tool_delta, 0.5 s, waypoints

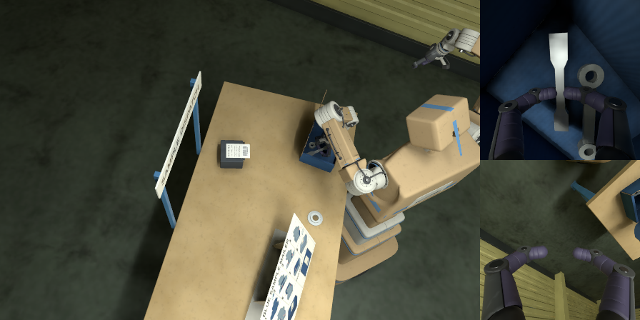R 910 1374 1204, -19 96 19, -89 -9 -45, 34, tips 0 -26 131, 0 25 131. L 499 1719 922, -19 98 -8, -43 -1 90, 8, tips 0 13 129, 0 -11 131. Base. Camera 2525, 5 89 45, 100 -6 0

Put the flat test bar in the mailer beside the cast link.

R499500500500500500499t500501500i500500500 L502500490501500501561t500537509i500474506 B500500500
